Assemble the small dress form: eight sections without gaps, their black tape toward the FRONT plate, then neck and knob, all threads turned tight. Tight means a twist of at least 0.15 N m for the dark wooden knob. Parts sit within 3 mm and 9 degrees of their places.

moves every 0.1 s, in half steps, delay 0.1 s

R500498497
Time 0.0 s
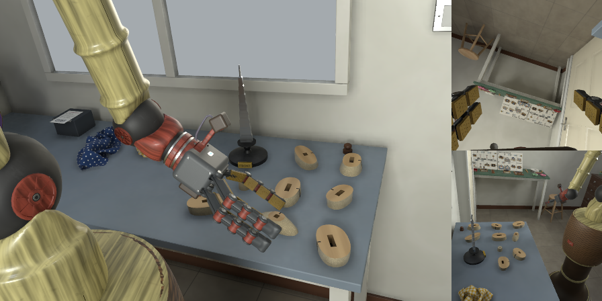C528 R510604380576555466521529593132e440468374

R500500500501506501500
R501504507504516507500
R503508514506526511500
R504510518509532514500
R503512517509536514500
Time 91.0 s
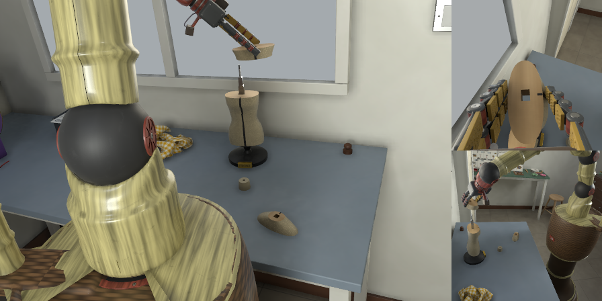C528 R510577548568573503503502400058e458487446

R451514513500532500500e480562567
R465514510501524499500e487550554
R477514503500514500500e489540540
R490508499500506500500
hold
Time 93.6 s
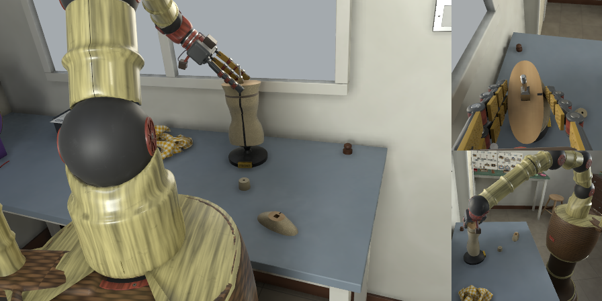C528 R500606552568573488480502402058e454510465

hold
R501498499500500500525
R501500499
hold
hold
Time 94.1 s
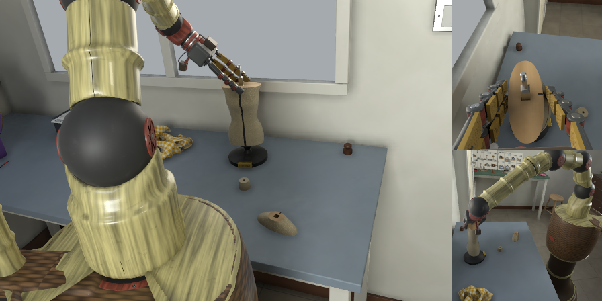C528 R500607552568573488480502402062e454511465

hold
hold
hold
hold
hold
R493486499
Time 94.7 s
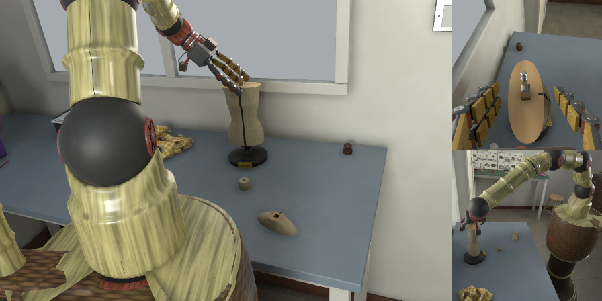C528 R500607552568573488480502402083e453511465

R484474499501496501500
R475456498501484501500
R472446495501474501500
R476448488501468501500
R487458482501464501500
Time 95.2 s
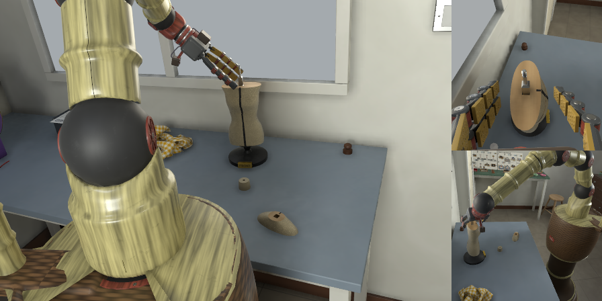C528 R495600552568573495490503400083e451503460

R494472477503462503500
R498478473503462503500
R501488467500462503500
R502494460500462503500
R505502452500462503500
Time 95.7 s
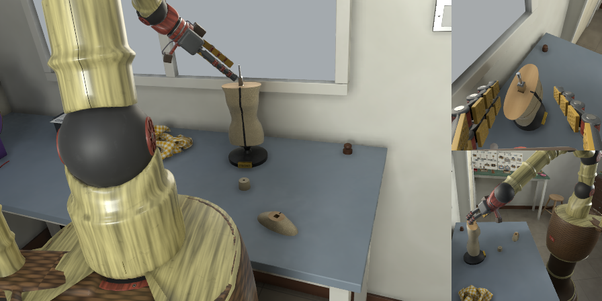C528 R493593546565574520524504403083e451488443

R506508445500462503494
R508516440500462503500
R510520440500462503500
R513526438499462504500
R515528436499462504500
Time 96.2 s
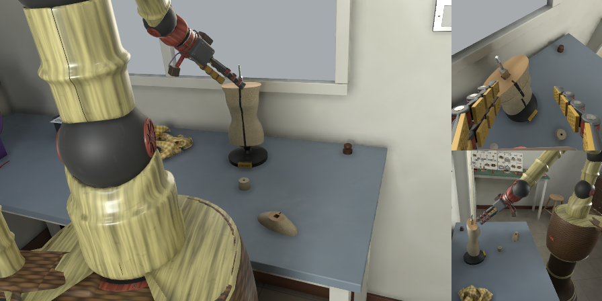C528 R494597533553574541556505418082e455479423

R517530436500462503500
R520530436500462503500
R522532437499462504500
R523534439499462504500
R526534442500462503500
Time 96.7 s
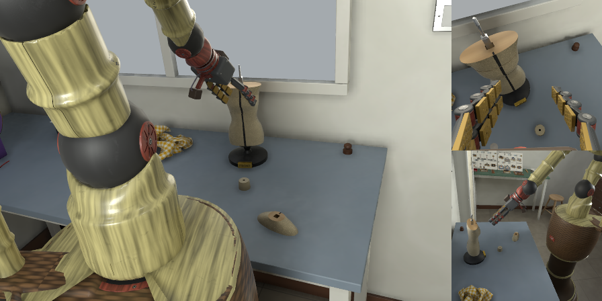C528 R499605517534576556581507442077e460479406

R527534440500462503500
R527534440499462501500e512534464
R526536442497462503500
R528536446497462503500e531508508
R526538444499462501500e538508515
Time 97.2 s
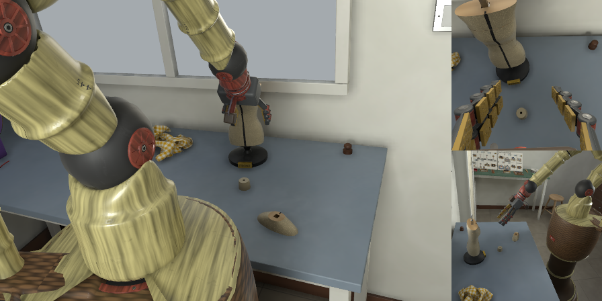C528 R505615502511577563596508474077e463489393

R526536442499462501500
R525536440499462501500
R525536440499462501500
R525536440499462501500
R523538439497462503500
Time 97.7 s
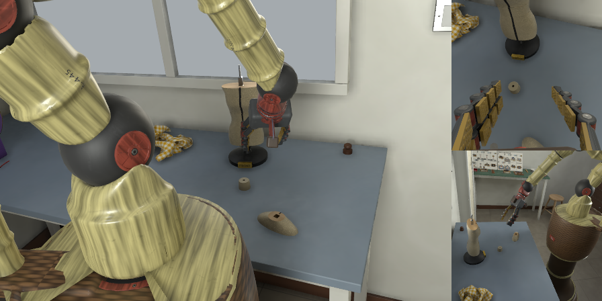C528 R512625488488577562599509509077e474492396

R523538439496462501500
R523538442497462500500
R523536442497462500500
R523536439497462500500
R525534440497462500500
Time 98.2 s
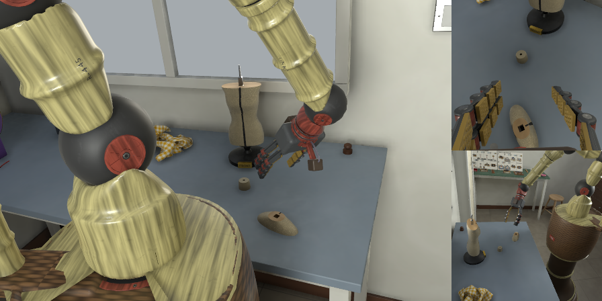C528 R519635472466578553590511542077e489500399

R523536442497462500500
R520540445497464500500
R514540455496468499500
R508536466497474497500
R500528480499482499500
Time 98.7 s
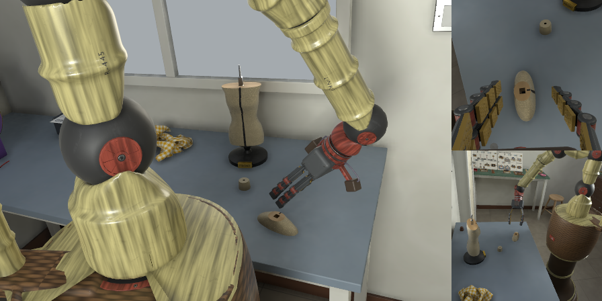C528 R525646458450578537571512569077e503509402

R494520492499490499500
R493510499
hold
hold
hold
